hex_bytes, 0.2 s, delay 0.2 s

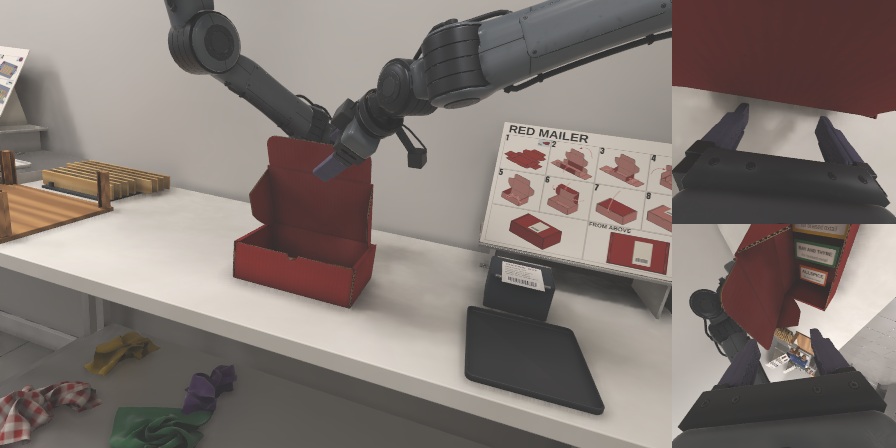R 6 120 744, -44 58 68, -26 65 -72, 71. L 2 326 944, -11 95 -29, -94 0 34, 94. Base. Camera 398, 3 31 95, 99 -11 0

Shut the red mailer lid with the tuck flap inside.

82A6D282D6F77E08A13F9800800800800800800010800800800
